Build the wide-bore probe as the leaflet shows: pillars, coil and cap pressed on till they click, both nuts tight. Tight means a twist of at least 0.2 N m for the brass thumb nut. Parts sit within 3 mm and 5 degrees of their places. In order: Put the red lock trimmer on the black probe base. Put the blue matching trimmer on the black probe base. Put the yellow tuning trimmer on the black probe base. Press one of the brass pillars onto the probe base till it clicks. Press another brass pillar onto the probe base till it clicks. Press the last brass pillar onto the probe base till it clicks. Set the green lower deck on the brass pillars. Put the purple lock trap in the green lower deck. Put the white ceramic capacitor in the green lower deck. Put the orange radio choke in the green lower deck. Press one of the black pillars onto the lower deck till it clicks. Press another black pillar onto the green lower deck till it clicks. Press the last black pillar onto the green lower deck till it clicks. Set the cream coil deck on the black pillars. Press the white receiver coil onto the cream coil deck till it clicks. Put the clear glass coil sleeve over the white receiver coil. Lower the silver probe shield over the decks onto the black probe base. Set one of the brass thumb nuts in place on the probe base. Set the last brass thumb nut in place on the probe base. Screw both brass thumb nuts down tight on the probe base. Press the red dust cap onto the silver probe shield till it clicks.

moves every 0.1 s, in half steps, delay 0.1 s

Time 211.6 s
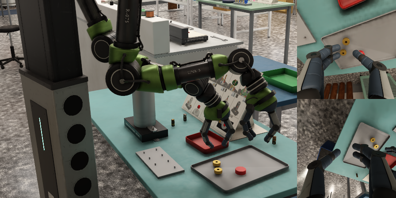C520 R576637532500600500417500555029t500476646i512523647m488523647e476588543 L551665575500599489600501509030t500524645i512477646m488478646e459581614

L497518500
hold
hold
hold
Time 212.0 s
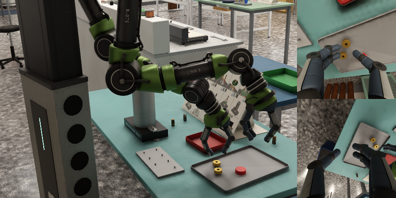C520 R576637532500600500417500555029t500476646i512523647m488523647e476588543 L551670575500599488600501508030t500524645i512477646m488478646e461580613

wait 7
R495498504 L497498502
hold
hold
hold
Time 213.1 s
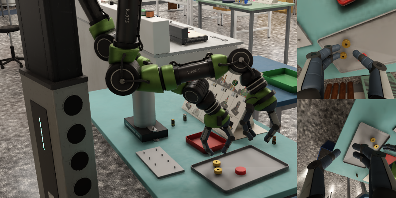C520 R576637532500600500417500555029t500476646i512523647m488523647e475588543 L551670575501599488600500508030t500524645i512477646m488478646e461580613

hold
L496512501
L496526501
L497538500500500497500
L497540500
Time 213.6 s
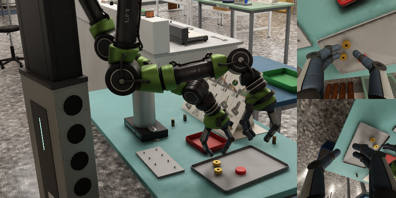C520 R576637532500600500417500555029t500476646i512523647m488523647e475588543 L551672575500599488600501508030t500524645i512477646m488478646e462580612

L499536498
L497532500
L498522501
L496516501t500497500i500504500m500504500
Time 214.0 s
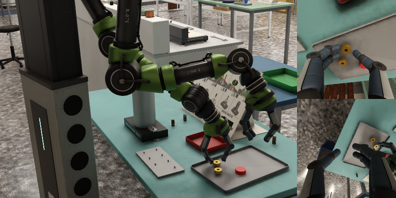C520 R576637532500600500417500555029t500476646i512523647m488523647e475588543 L551679575501599488600500508030t500524645i512477646m488478646e466577610

L498510501t500496500
Li500504500m500504500
Lt500496500i500504500m500505500
Lt500496500i500505500
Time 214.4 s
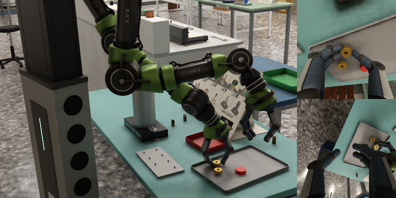C520 R576637533500600500417500555029t500476646i512523647m488523647e475588543 L551681575502599488600499508024t500521645i512480646m488481646e469576609

Lt500501500i500500501m500501500
Lt500497499i500503499m500503499
Lt500493498i500506498m500506498
Lt500490496i500508497m500508497
hold
Lt500490496i500508497m500509497
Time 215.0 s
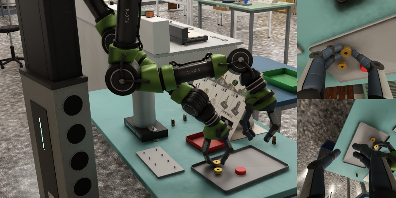C520 R576637532500600500417500555029t500476646i512523647m488523647e475588543 L551681575502599488600499508020t500519645i512482647m488482646e469575609

R500504497m500499500 L497492500t500491497i500509497
R508514491502502499500 L497482500
R522532479503502498500 L499466508500498500500
R538550464506502495500 L500448520500494500500
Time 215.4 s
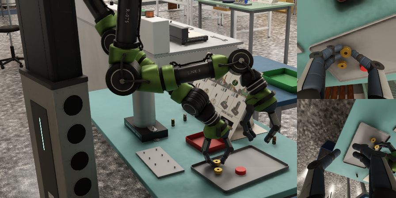C520 R577638532500600500417500555029t500476646i512523647m488522647e476588543 L551680575502599488600499508019t500519644i512482646m488483646e468576610

R552568452508502494500 L504436542503488500500
R560580443510502493500 L506430565503484500500
R563584441508504491500 L510432587504480502500
R562582442508504491500 L512436603504478502500
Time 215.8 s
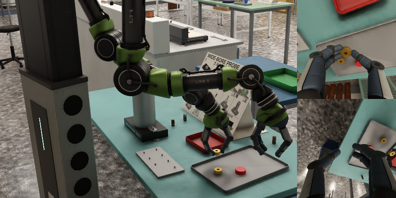C520 R585649525502600505417499556029t500476646i512523647m488522647e484589544 L552671581502599489599499514019t500519644i512482646m488483646e460581615

R552570449507504492500m500501500 L512438613506474501500
R540552460505502494500 L512442618507472502500
R524532475 L514442619507472502500
R510516487 L513442622507472502500
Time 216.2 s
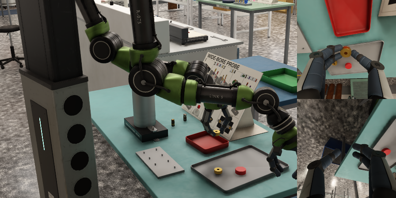C520 R595662516506599510419499558029t500476646i512523647m488522647e495589542 L554660599503600492596500528019t500519644i512482646m488483646e455584621

L513442622507472502500
L513442622507470502500
L515442621507472502500
L515442621505474504500
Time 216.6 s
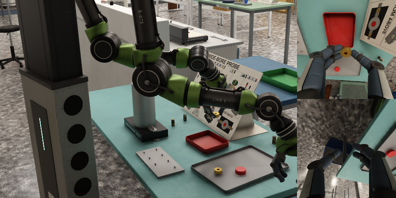C520 R597664515507599510419500558029t500476646i512523647m488523647e497589541 L557651620502600496590500543019t500519644i512482646m488483646e454584626

L516446615505476504500
L514450606505478504500
L510460587504484502500
L505468564503488500500
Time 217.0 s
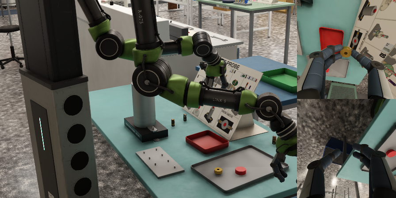C520 R597664515507599510419500558029t500476646i512523647m488523647e497589541 L560642640500600498583501556019t500519644i512482646m488483646e458583630

L501480539
L499488518
hold
hold
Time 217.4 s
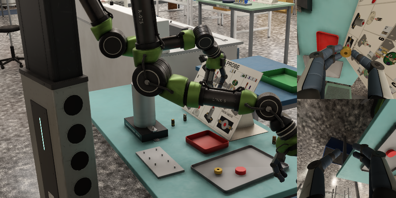C520 R597664515507599510419500558029t500476646i512523647m488523647e497589541 L561638648500600499580500561019t500519644i512482646m488483646e460582632

hold
B500501500
B499507500
R498496501 B498518500
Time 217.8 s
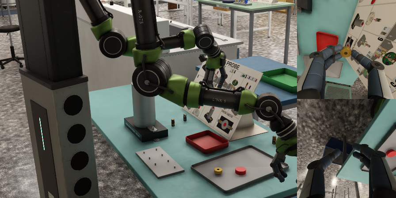C520 R596664515507599510419500558029t500476646i512523647m488523647e497589541 L560638649500600500580500561019t500519644i512482646m488483646e460582632

L494498505500500500500 B496530500
L490498507 B495541500
B493551501
B492559501
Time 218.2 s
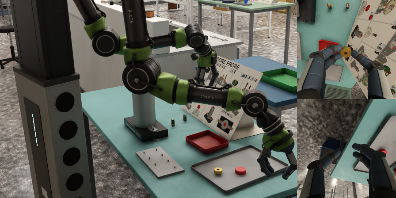C520 R587664525507599510419500558029t500476646i512523647m488523647e488589550 L550638659500600500580500561019t500519644i512482646m488483646e451582640

B492563500
B492564500
B492562501
B493558501
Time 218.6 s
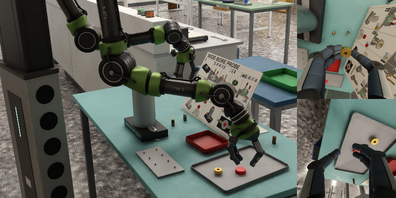C520 R567664545507599510419500558029t500476646i512523647m488523647e469589569 L530638678500600500579500561019t500519644i512482646m488483646e432582659

B494552500
B495544500
B496533500
B497521500
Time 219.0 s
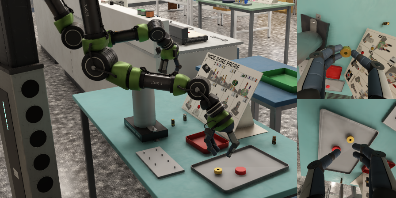C520 R552663560507599509418500558029t500476646i512523647m488523647e453589585 L515638694500600499579500561019t500519644i512482646m488483646e416582675

hold
hold
Lt500492498
hold
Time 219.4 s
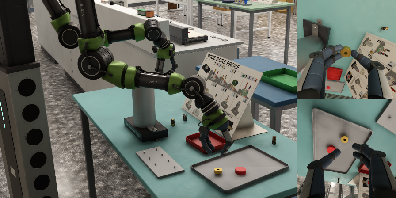C520 R549664562507599510418500558029t500476646i512523647m488523647e450589588 L513638696500600500579500561019t500519644i512482646m488483646e413582679

hold
hold
R500504500m500499500
R507518492m500501500 L497498500
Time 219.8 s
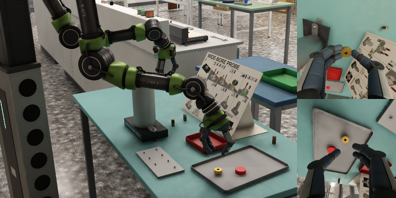C520 R549664562507599510418500558029t500476646i512523647m488523647e449589588 L513638696500600500579500561020t500519645i512483646m488483646e412582679

R510530490m500501500
R505532494m500501500
R500524497
hold
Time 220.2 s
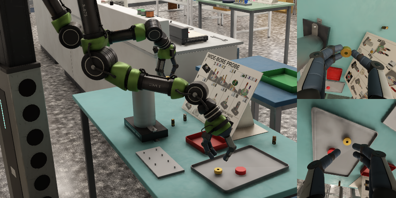C520 R551669561507599510418500558030t500476646i512523647m488523647e452589588 L513638696500600500579500561020t500519645i512483646m488483646e413582679

hold
hold
hold
hold
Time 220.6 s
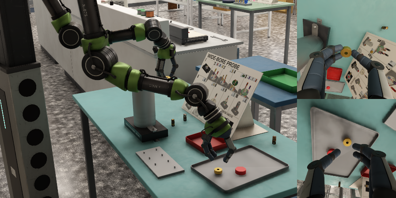C520 R551669561507599510418500558030t500476646i512523647m488523647e453589588 L513638696500600500579500561020t500519645i512483646m488483646e412582679

hold
hold
hold
hold
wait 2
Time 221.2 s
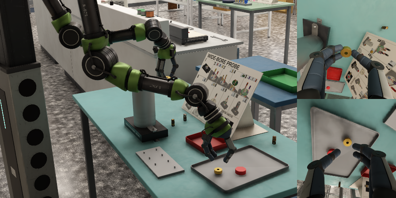C520 R551669561507599510418500558030t500476646i512523647m488523647e453589588 L513638696500600500579500561020t500519645i512483646m488483646e413582679

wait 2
R497512500
R497526500
R494540499
R494542499
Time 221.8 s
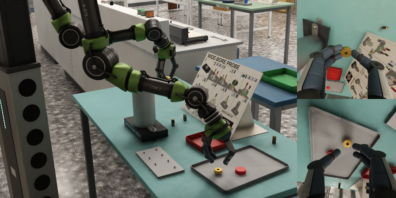C520 R551672561507599510418500558030t500476646i512523647m488523647e453589587 L513638696500600500579500561020t500519645i512483646m488483646e413582679

R496538501
R497532500
R497524500
R497516500t500505500i500495500m500496500
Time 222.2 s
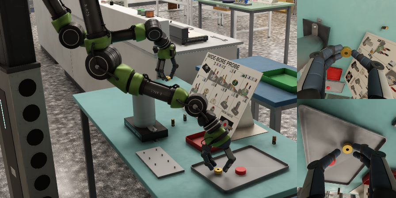C520 R551679561507599510418500558030t500476646i512523647m488523647e456589587 L513638696500600500579500561020t500519645i512483646m488483646e413582679

R497510500i500494500m500495500
R498504501t500506500i500494500m500495500
Rt500506500i500499500m500495500
Rt500503499i500497499m500498499
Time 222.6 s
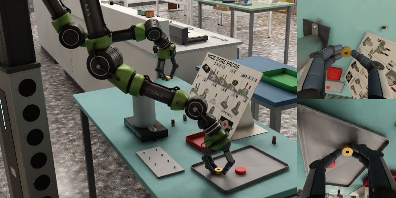C520 R551681561507599510418500558021t500481646i512519647m488520647e457588586 L513638696500600500579500561020t500519645i512483646m488483646e413582679

Rt500506497i500493497m500495498
Rt500510495i500490496m500492497
Rt500511496i500490497
hold
hold
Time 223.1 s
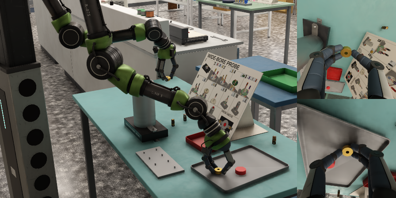C520 R551681561507599510418500558019t500482645i512518647m488519646e457588586 L513638696500600500579500561020t500519645i512483646m488483646e413582679

R496488501 L487504502
R495474504500498497500 L472510506499502498500
R490458517500492497500 L448520511498506497500
R482446536500486500500 L429530515496510498500
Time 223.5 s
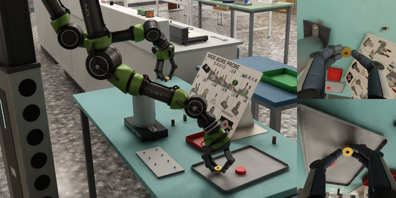C520 R550679561507599510418500557019t500482645i512518647m488519646e456589587 L511639696500600499580500560020t500519645i512483646m488483646e411583679

R469446565500478500500 L419536515495512496500
R458454591500472500500 L416540510495512496500
R449466612500466500500 L422538503495510496500
R446474622500462500500 L429536495495510496500
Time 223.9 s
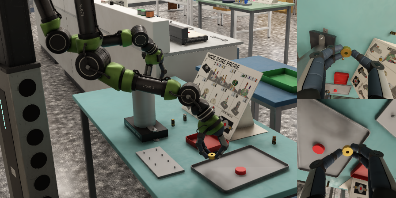C520 R545671573506599510411501546019t500482645i512518647m488519646e447589589 L498645698502600497584500555020t500519645i512483646m488483646e398587679

R444480626500458500500 L438534486495510496500
R444484626503456500500 L443534477496510498500
R442484627503456500500 L448534466496510498500
R440484627503454500500 L451534454496510498500
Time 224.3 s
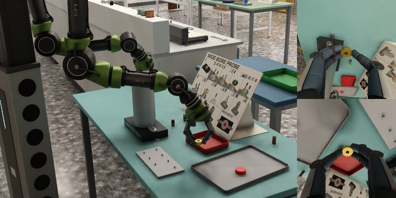C520 R536667594503599511403501524019t500482645i512518647m488519646e435589590 L488651695503600494587500550020t500519645i512483646m488483646e386589678

R436484625502454499500 L450538440495512496500
R432484623503454500500 L452546431493512498500
R428484618503456500500 L458550437493512498500
R422484613501458502500 L468548449
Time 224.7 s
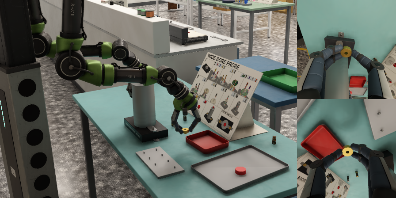C520 R525665615501599511400501497019t500482645i512518647m488519646e427588585 L480658685504599491590500544020t500519645i512483646m488483646e377589677

R418484598501460502500 L482544469496506498500
R413488584501464502500 L491536484
R407490569503466500500 L495524494
R400494557503470500500
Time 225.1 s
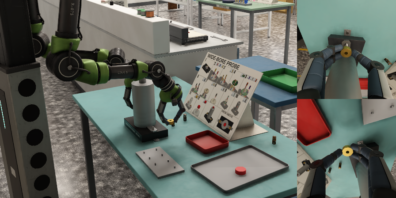C520 R511662631498599511403500475019t500482645i512518647m488519646e424586578 L477666680505599489591500541020t500519645i512483646m488483646e374589676

R406504545503474500500 L497502500
R421514534503478500500
R448526521
R473528510501492502500
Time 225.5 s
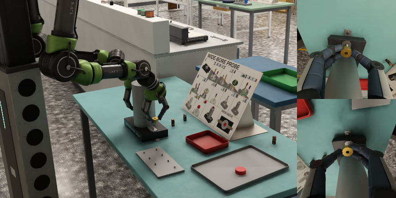C520 R496663638496599511408501460019t500482645i512518647m488519646e422584569 L477667680505599488591500541020t500519645i512483646m488483646e374589676

R490522503
hold
hold
hold
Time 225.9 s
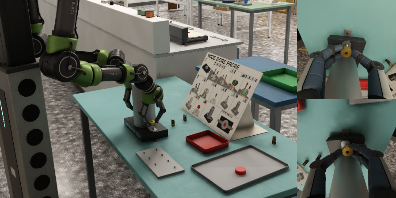C520 R494667639495599511409500458019t500482645i512518647m488519646e423584568 L477667680505599488591500541020t500519645i512483646m488483646e374589676

hold
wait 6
R502500499 L500500497
hold
hold
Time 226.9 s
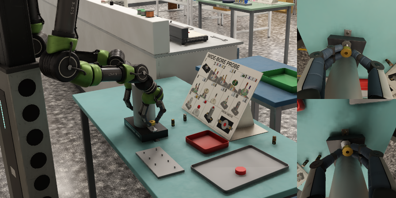C520 R494667639495599511409500458019t500482645i512518647m488519646e423584568 L477667680505599488591500541020t500519645i512483646m488483646e374589676

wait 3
R501500502 L498504501
R502504503 L498508501
R502508503 L498512501
R501510502 L497512500
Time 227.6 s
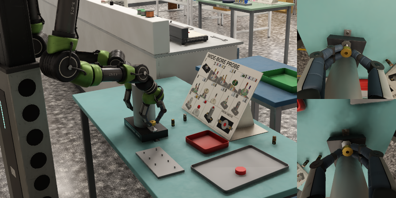C520 R495667639495599511409500458019t500482645i512518647m488519646e423584568 L477667680505599488591500541020t500519645i512483646m488483646e375589676

R500512500 L499512498
R499512498 L499512498
R499512498 L499510498
R499512498 L497510500
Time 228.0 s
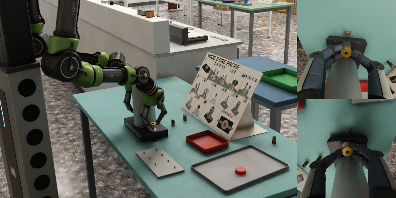C520 R495669640495599511409500458019t500482645i512518647m488519646e424585569 L477670680505599488591500541020t500519645i512483646m488483646e376589676

R497508500
R497504500 Li500509497m500507498
hold
hold
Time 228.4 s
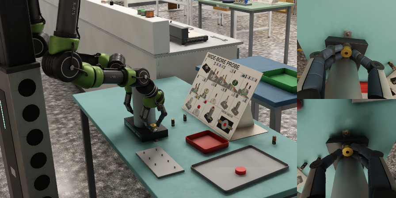C520 R495671639495599511409500458019t500482645i512518647m488519646e424585570 L477671680505599488591500541020t500520645i512483646m488484646e376589676

Rt500505498i500494498m500496499 L497500500t500494498i500505498m500504499
Rt500501500i500499500m500499500 Lt500499500i500501500m500501500
Rt500499500i500501500m500501500 Lt500501500i500498500m500499500
Rt500498500i500503500m500503500 Lt500503500i500497500m500497500
Rt500497500i500504500m500504500 Lt500503500i500496500m500496500
L500500500i500497500
Rt500498500m500501500
Rt500498500 Li500498500m500498500
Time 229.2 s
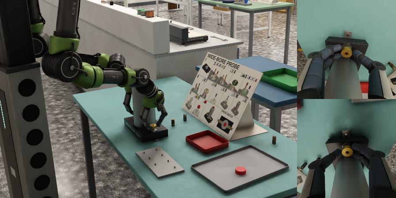C520 R495671639495599511409500458027t500478645i512522647m488522647e424585570 L477671680505599488591500541027t500523645i512479647m488480647e376589676

Lm500498500
hold
Rt500499500
hold
R499500498 L497500500502500499500
R499502498500502500500 L500500500
R494502505 L496500505
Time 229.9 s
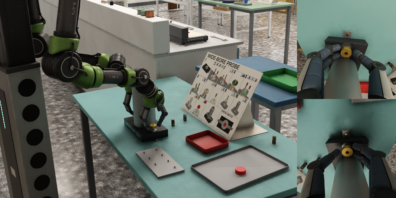C520 R495671639495599511409500458030t500476645i512523647m488523647e424585570 L477671680505599489591500541030t500524645i512477647m488477647e376589676

R486502515 L487500517
R482500523 L482500523
hold
hold
